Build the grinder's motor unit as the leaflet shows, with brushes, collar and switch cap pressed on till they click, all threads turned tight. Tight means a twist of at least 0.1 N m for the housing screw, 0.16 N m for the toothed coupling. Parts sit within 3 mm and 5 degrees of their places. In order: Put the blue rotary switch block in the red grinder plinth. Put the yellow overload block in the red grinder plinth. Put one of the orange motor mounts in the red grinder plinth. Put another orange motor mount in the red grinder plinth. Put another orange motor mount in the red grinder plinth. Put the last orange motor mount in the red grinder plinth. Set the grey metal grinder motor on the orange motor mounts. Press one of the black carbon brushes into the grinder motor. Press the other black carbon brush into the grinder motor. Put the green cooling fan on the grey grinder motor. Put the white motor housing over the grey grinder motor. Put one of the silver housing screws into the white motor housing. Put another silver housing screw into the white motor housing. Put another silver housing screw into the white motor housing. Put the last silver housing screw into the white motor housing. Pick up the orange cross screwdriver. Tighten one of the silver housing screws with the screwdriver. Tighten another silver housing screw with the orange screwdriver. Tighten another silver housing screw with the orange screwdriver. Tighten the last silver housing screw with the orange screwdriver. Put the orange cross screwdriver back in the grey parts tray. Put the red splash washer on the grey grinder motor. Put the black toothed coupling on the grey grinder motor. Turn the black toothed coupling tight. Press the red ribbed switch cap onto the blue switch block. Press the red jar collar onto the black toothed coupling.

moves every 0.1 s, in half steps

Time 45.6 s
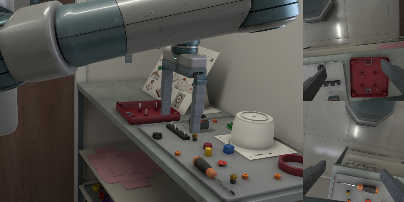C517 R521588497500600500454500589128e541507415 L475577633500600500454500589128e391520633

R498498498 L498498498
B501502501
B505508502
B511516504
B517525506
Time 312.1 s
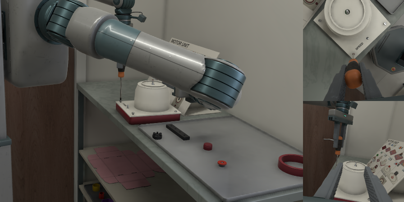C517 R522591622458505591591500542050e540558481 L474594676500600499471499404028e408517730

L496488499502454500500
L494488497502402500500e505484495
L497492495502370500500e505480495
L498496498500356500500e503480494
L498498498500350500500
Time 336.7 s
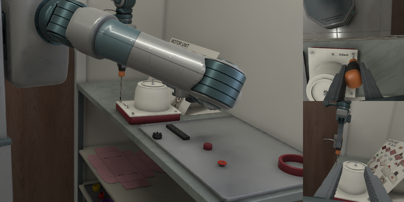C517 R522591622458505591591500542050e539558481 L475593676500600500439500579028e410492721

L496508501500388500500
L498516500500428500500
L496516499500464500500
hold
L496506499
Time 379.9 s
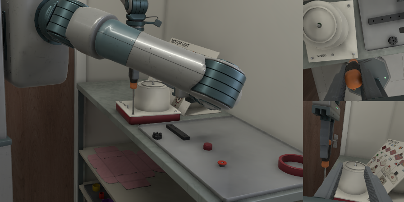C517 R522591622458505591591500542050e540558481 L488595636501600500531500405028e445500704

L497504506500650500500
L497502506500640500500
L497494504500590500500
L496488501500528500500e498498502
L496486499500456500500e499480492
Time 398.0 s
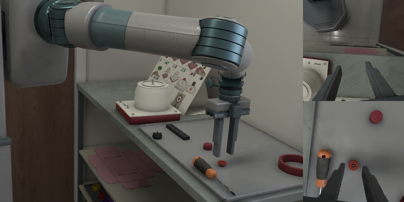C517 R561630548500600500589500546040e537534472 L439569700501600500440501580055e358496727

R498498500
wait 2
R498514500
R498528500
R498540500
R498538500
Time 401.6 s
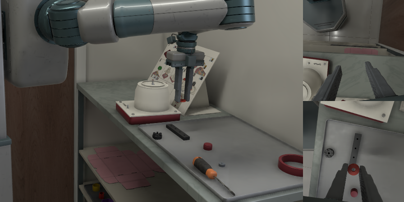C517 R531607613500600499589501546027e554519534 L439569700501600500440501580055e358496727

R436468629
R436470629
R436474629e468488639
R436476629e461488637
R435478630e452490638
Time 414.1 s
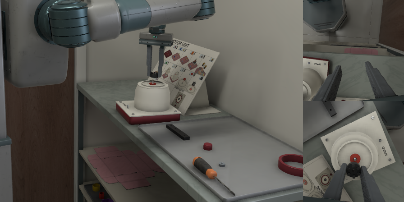C517 R508600670501600500403501522032e537521590 L439569700501600500440501580055e358496727

R499498496
R498498491
R497498485
R497500483
R497500483500498502500
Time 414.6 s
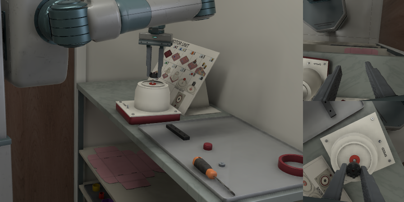C517 R508600669501600500403501522032e537520590 L439569700501600500440501580055e358496727

R497502483
R495502483
R497502483e503496494
R497504485
R498508489
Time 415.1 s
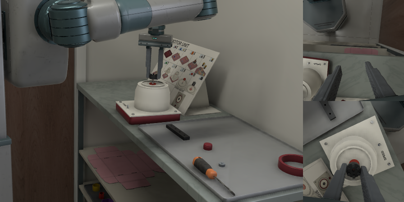C517 R507601666500600500402500522032e538520588 L439569700501600500440501580055e358496727

R497512493
R499514496
R498514498
R500514498
R501514496
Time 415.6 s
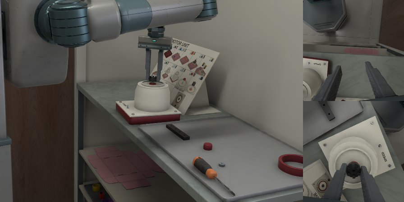C517 R507603666500600500402500522032e538521588 L439569700501600500440501580055e358496727

R500498498
hold
R500488498
hold
hold
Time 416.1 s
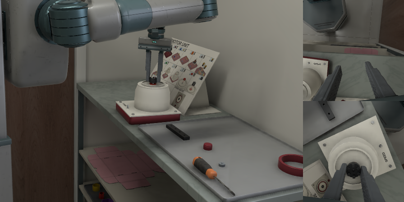C517 R507604666499600500402500521032e538522588 L439570701501600500440501580055e358496727

hold
R499484496
R500472500
R501466506
R502472511
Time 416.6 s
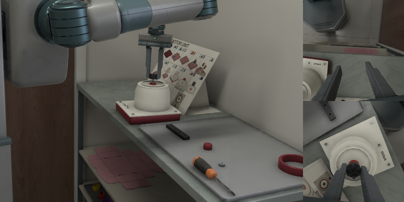C517 R507600666500600500402500522032e538520588 L439569700501600500440501580055e358496727

R501488516
R503504519502502498500
R501510514
hold
hold
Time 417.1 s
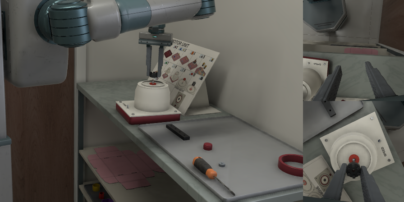C517 R507600670500600500403500522032e537520590 L439569700501600500440501580055e358496727

R500498498
hold
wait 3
R498500491
R498500487
R497500483
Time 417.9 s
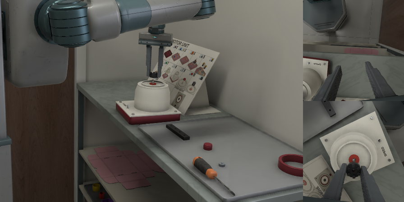C517 R507600669500600501403500522032e537520590 L439569700501600500440501580055e358496727

R497500481498498500500
R497502481
R497502483498500502500
R497504483
R498508487
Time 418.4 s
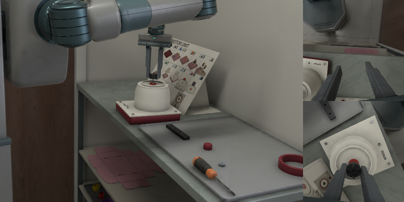C517 R507601666500600499402500522032e538520588 L439569700501600500440501580055e358496727

R498510489
R499512494
R499514496
R498514498
R498514498
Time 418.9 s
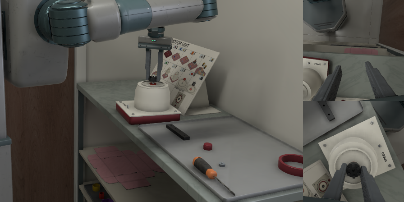C517 R507603665500600499402500522032e538522588 L439569700501600500440501580055e358496727

R498514498
R499508496
hold
hold
hold
R499502496500500500490
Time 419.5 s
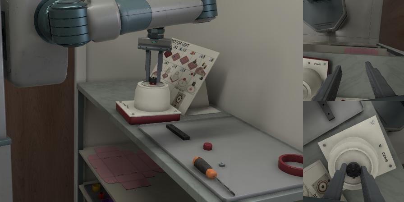C517 R507604666500600500402500522032e538522588 L439569700501600500440501580055e358496727

R499500496500506500500
R499500496500542500500
R499500496500586500500e498492502
R501500496500620500500
R501500496500636500500
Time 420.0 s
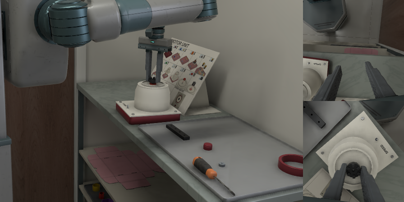C517 R507604666500600500416500554032e538521588 L439569700501600500440501580055e358496727

R501500496500642500500e495484503
R499500496500644500500
R499500496500644500500
R499500496500644498500
R499500496500644500500e493482505
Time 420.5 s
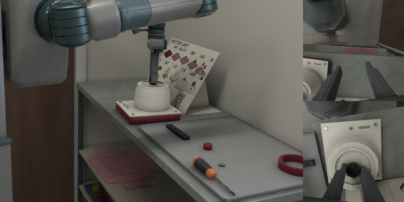C517 R507604665500600500497500600032e538518588 L439569700501600500440501580055e358496727

R499500496500644500500
R499500496498644500500
R499500496498644500500
R499500496498644500500
R499500496498644500500e488476508
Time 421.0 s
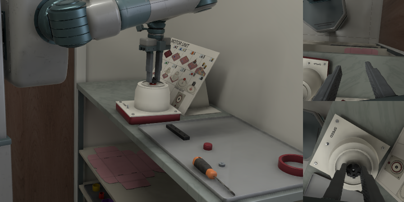C517 R507604665500600500581500559032e536514589 L439569700501600500440501580055e358496727

R499500496498644500500
R499500496498644500500
R499500496498644500500
R499500496500644500500
R499500496500644500500e484472511
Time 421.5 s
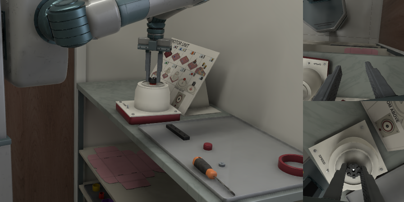C517 R507604665500600500594500466032e534508590 L439569700501600500440501580055e358496727

R498500498500644500500
R498500498500644500500
R498500498500644500500
R498500498500644500500e477470514
R498500498500644500500
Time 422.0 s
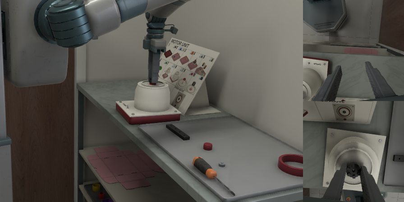C517 R507604665500600500524500403032e530501592 L439569700501600500440501580055e358496727

R498500498500644500500
R498500498500638500500
R500500498500602500500
R501500496500560500510
R499500496500524500509
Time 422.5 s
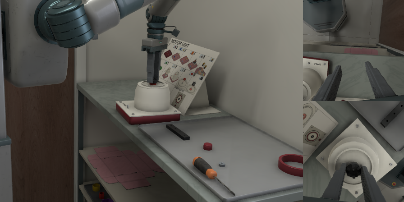C517 R507605665500600499447499415042e526495594 L439569700501600500440501580055e358496727

R498498498500500500500
R498498498500456500500
R498498498500410500500
R501498496500374500500e524538492
R501498496502356500500
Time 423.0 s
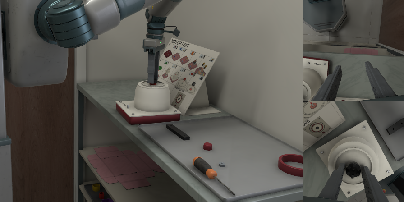C517 R506605665500600499478499402041e528498593 L439569700501600500440501580055e358496727

R501498496502350500500
R499498496502348500500
R499498496500348500500e520538493
R501498496500348500500
R500498498500348500500
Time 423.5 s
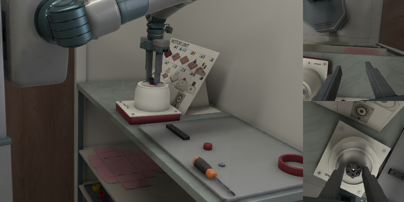C517 R507605665500600500572500431041e533505591 L439569700501600500440501580055e358496727

R501500496500348502500
R502498498500348502500
R501500496500348500500e511532496
R500498498500346500500
R498498498500346500500
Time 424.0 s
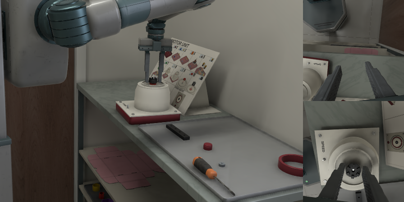C517 R507605665500600499596500526041e535512589 L439569700501600500440501580055e358496727

R498498498500346500500
R500498498500348502500e509528496
R501500496500348502500
R500498498500348502500
R500498498500346500500
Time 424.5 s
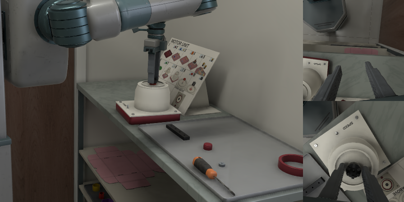C517 R507605665500600499526501597041e537517589 L439569700501600500440501580055e358496727

R498498498500346500500e504520499
R498498498502346500500
R498498498500348500500
R499498496500348500500
R498498498500348500500
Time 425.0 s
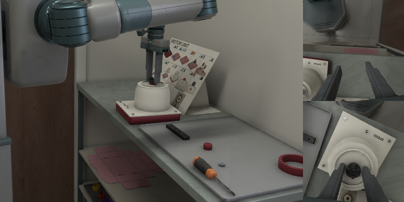C517 R507605665500600500430500571041e538521588 L439569700501600500440501580055e358496727

R500498498500348500500e502516500
R498498498500354500500
R498498498500392500500
hold
hold
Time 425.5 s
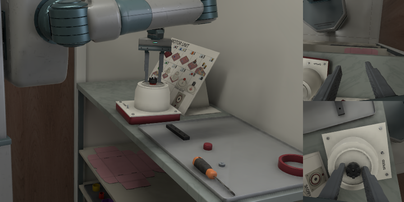C517 R507605666500600500400500494041e539523588 L439569700501600500440501580055e358496727

hold
hold
hold
R501498496500500500483
hold
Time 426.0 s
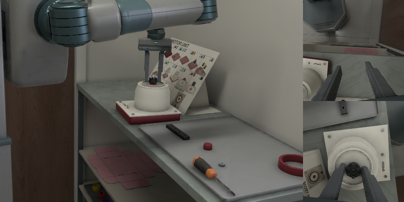C517 R507605666500600500400500491033e539523588 L439569700501600500440501580055e358496727

hold
hold
R499498496500508500500
R499498496500546500500
R501498496500590500500
R501498496500626500500e495488505
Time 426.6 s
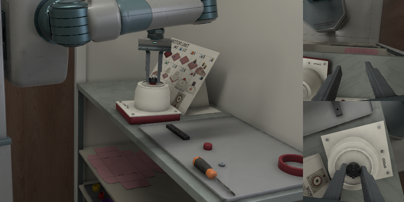C517 R507605666500600500401500510032e539523588 L439569700501600500440501580055e358496727

R501498496500642500500
R501498496500648500500
R501498496500652500500
R501498496500652500500e493480507
R501498496500654500500
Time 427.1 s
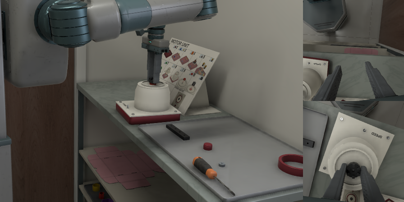C517 R507605665500600500454500589032e538520588 L439569700501600500440501580055e358496727

R499498496500652500500
R499498496500652498500
R499498496500652498500
R499498496500654500500
R499498496500654500500e491478506
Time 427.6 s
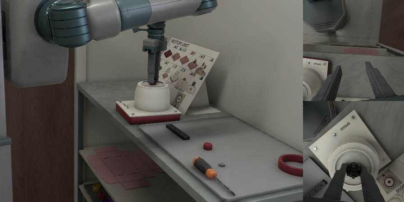C517 R507605665500600500553500585032e537516588 L439569700501600500440501580055e358496727

R499498496500654500500
R499498496500652500500
R499498496500652500500
R498498498498652500500e486474510
R498498498498654500500
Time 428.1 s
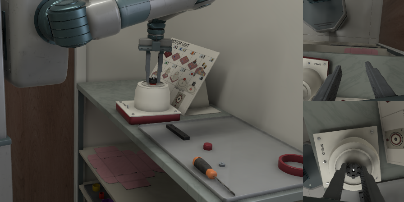C517 R507605665500600500600500498032e535511589 L439569700501600500440501580055e358496727

R498498498498654500500
R499498496500654500500
R498498498500652498500e479466512
R498498498500652498500
R500498498498652500500
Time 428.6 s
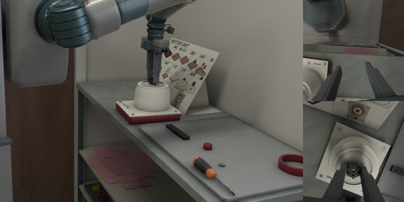C517 R507605665500600500549500413032e532504591 L439569700501600500440501580055e358496727

R500498498500654500500
R500498498500654500500
R499498496500646498500
R500498498498606500500e475472516
R501498496500562500510
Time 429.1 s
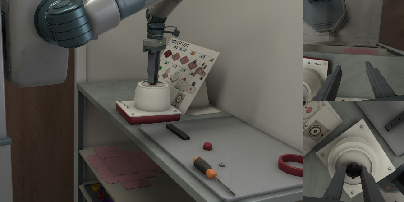C517 R507605665500600500455500411032e527497593 L439569700501600500440501580055e358496727

R501498496500526500508
hold
hold
R498498498500494500500
R498498498500454500500
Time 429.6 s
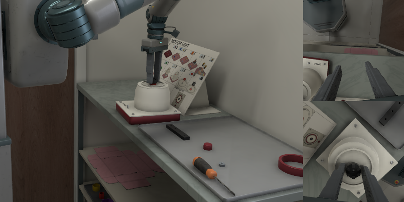C517 R507605665500600500445500416040e526495593 L439569700501600500440501580055e358496727

R498498498500410500500
R499500496500374500500
R501500496500356500500
R501498496500350500500
R501498496500348500500
